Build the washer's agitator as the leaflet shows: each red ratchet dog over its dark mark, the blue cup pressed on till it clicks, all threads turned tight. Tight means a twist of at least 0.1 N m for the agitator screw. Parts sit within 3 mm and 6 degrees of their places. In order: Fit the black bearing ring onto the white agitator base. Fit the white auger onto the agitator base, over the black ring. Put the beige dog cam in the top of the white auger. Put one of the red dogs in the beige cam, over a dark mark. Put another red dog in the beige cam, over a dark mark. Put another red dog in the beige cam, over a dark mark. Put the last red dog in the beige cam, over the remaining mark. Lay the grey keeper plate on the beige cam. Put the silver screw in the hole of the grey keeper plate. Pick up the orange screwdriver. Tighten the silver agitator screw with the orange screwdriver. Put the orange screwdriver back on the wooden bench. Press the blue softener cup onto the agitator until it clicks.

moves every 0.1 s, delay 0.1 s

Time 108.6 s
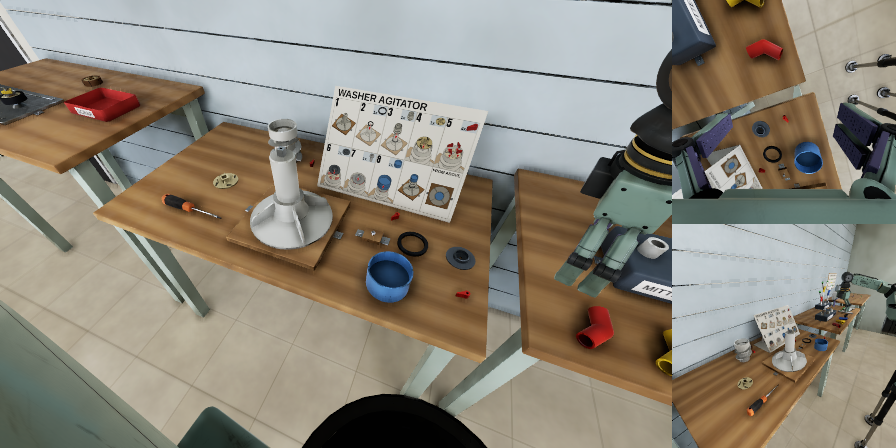C547 R590578310515599500432510427120e589541223 E529546

hold
R500497500
R500491500e500491500
R500485500e500483500
R500484500e500482500
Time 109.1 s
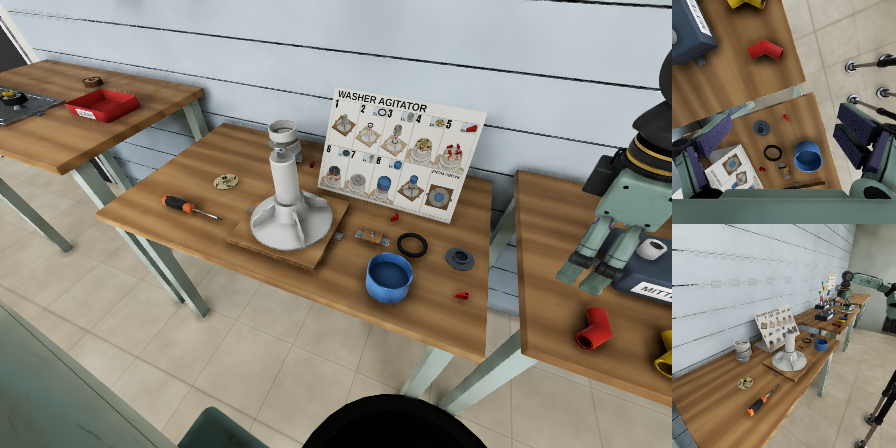C547 R590578310515599500432510427120e589541223 E529546

R500490500e500490500
hold
hold
hold
hold
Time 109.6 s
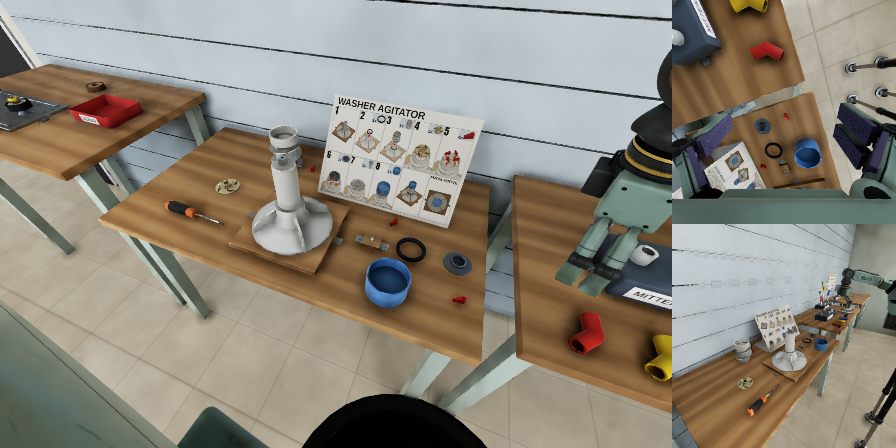C547 R590578310514599500432510427120e589541223 E529546

hold
B503504502
B508510506
B513518511
B518526516
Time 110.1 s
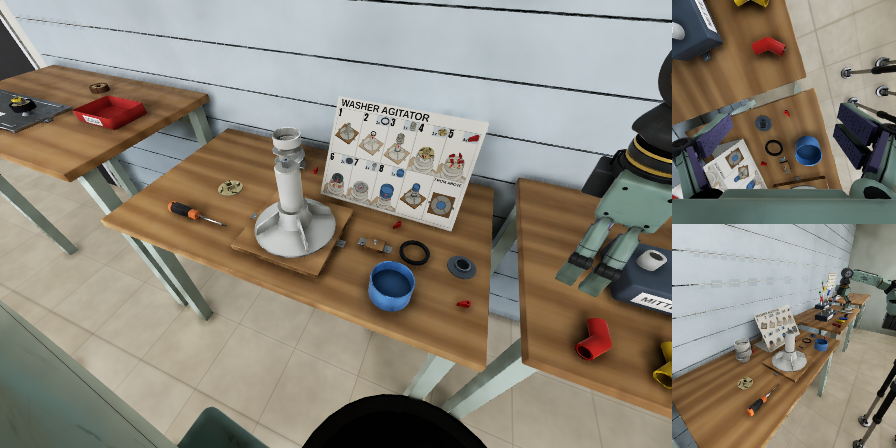C547 R590578310514599501432510427120e589541223 E529546

B522532519
B526536521
B528539523
B529540525
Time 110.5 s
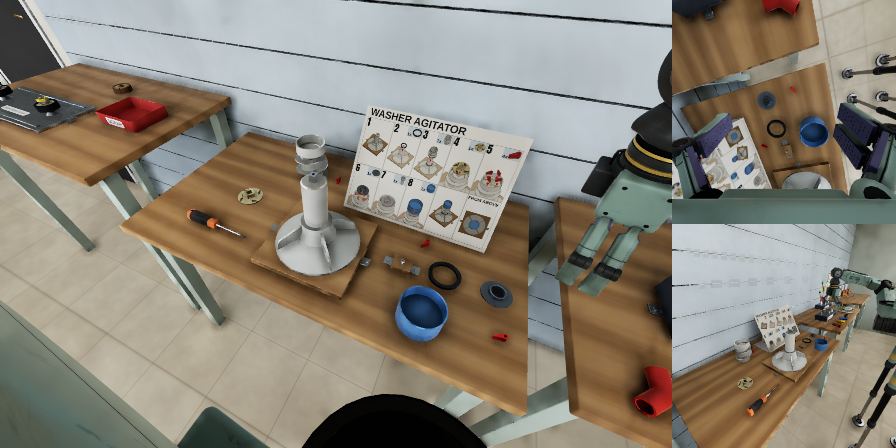C547 R590578310514599500432510427120e589541223 E529546

B528540524
B528539524
B526536522
B523532519
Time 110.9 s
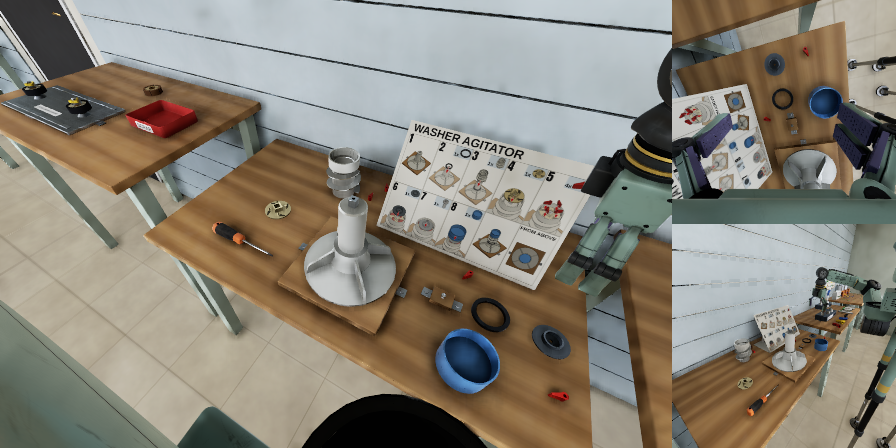C547 R590578310515599500432510427120e589541223 E529546

B518526515
B513518511
B509512508
hold
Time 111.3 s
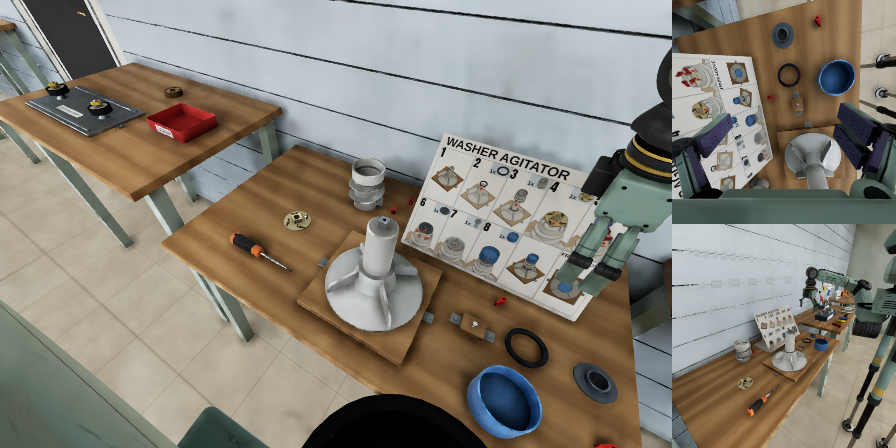C547 R590578310515599500432510427120e589541223 E529546

hold
hold
hold
hold
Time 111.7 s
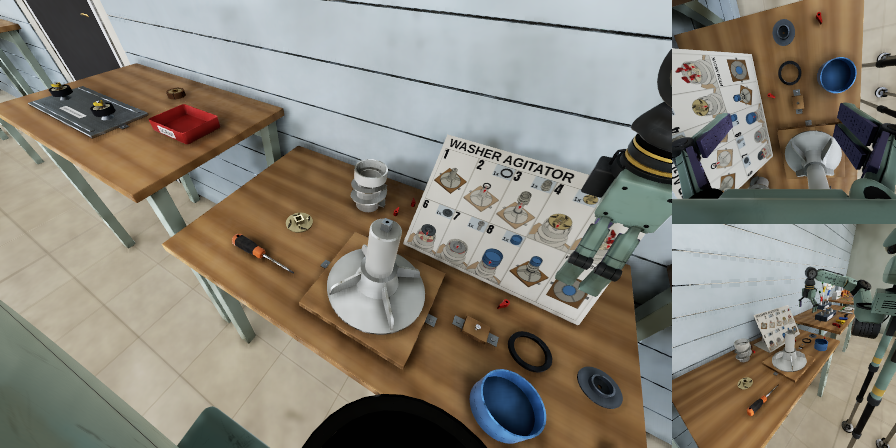C547 R590578310514599500432510427120e589541223 E529546

E497501
E481503
E459507
E443509
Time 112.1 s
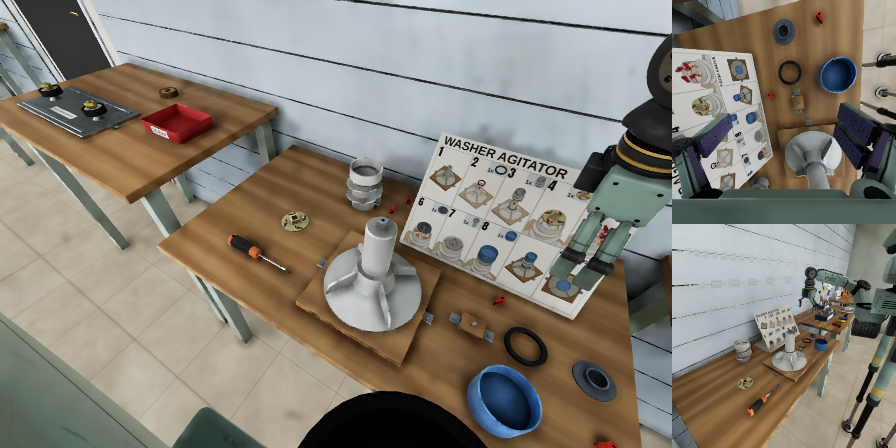C547 R584578316514599501437510423120e589541229 E525547

E446509
hold
hold
hold
